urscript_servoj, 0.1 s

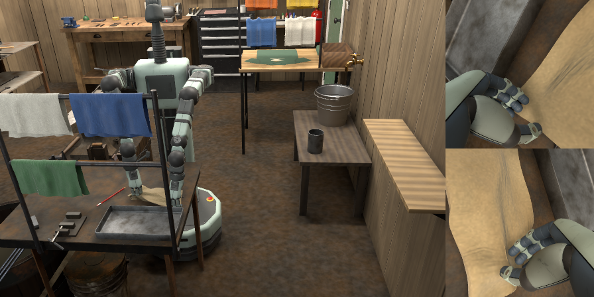R joints 108 -6 16 78 11 -15 -15, 537 -80 751, -36 -13 -92, 87 32 -38, 14, tips 13 26 104, 18 53 106, 3 52 105, -11 50 102. L joints 96 -9 4 49 3 -33 -9, 608 104 739, -38 12 -92, -88 25 40, 27, tips 12 -20 104, 18 -59 105, 3 -59 105, -11 -59 103. Torso joints 691. Base. Camera 1969 364 1724, -88 -3 -47, -1 100 -4
servoj([1.8879, -0.1133, 0.2747, 1.3665, 0.1882, -0.2658, -0.2616]) # right
rq_move(211) # right
set_thumb([0.013, 0.026, 0.104]) # right
set_index([0.018, 0.053, 0.106]) # right
set_middle([0.003, 0.052, 0.105]) # right
set_ring([-0.011, 0.050, 0.102]) # right
servoj([1.6714, -0.1565, 0.0742, 0.8622, 0.0463, -0.5735, -0.1531]) # left
rq_move(171) # left
set_thumb([0.012, -0.020, 0.104]) # left
set_index([0.018, -0.059, 0.105]) # left
set_middle([0.003, -0.059, 0.105]) # left
set_ring([-0.011, -0.059, 0.103]) # left
set_torso([0.691])
set_base([0.000, 0.000, 0.0000])

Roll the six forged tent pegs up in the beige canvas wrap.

servoj([1.8741, -0.1173, 0.2725, 1.3405, 0.1882, -0.2787, -0.2635]) # right
rq_move(239) # right
set_thumb([0.013, 0.030, 0.105]) # right
set_index([0.018, 0.047, 0.106]) # right
set_middle([0.003, 0.047, 0.105]) # right
set_ring([-0.011, 0.043, 0.102]) # right
servoj([1.6590, -0.1577, 0.0720, 0.8516, 0.0479, -0.5793, -0.1536]) # left
rq_move(157) # left
set_index([0.018, -0.067, 0.107]) # left
set_ring([-0.011, -0.059, 0.102]) # left
